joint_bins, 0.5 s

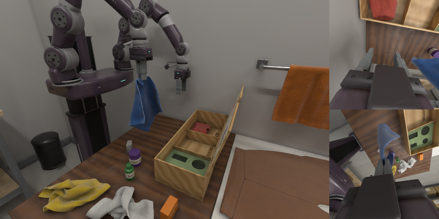R joints -26 25 -16 123 0 48 -54, 380 -36 381, 1 0 -100, 99 -17 1, 6. L joints 4 23 26 94 0 36 -4, 460 217 263, 2 0 -100, 0 -100 0, 60. Torso joints 837. Base. Camera 813 -585 532, -46 79 -41, 87 50 -1

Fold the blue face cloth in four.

128 128 128 128 128 128 128 15 128 128 128 128 128 128 128 163 128 128 128 128
